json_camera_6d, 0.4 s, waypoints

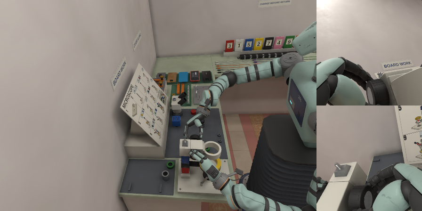R 160 143 864, 7 89 -45, -90 25 35, 35, tips 14 16 104, 17 63 105, 4 64 105. L 150 201 793, -45 -24 86, 57 66 49, 36, tips 12 -14 104, 17 -62 105, 4 -63 105. Base. Camera 1681, -12 -78 -62
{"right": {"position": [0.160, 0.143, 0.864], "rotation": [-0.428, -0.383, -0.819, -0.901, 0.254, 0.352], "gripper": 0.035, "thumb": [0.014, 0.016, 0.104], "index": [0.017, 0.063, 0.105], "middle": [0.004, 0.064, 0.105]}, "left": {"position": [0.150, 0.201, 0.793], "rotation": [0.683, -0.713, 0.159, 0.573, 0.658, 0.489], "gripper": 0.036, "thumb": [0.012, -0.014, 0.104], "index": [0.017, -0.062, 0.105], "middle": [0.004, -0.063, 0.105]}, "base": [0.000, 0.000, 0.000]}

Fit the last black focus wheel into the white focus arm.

{"right": {"position": [0.159, 0.147, 0.857], "rotation": [-0.427, -0.384, -0.819, -0.901, 0.255, 0.350], "gripper": 0.021, "thumb": [0.015, 0.036, 0.099], "index": [0.018, 0.049, 0.102], "middle": [0.003, 0.056, 0.103]}, "left": {"position": [0.151, 0.201, 0.793], "rotation": [0.683, -0.712, 0.164, 0.571, 0.659, 0.490], "gripper": 0.021, "thumb": [0.015, -0.035, 0.100], "index": [0.017, -0.050, 0.102], "middle": [0.004, -0.056, 0.103]}, "base": [0.000, 0.000, 0.000]}
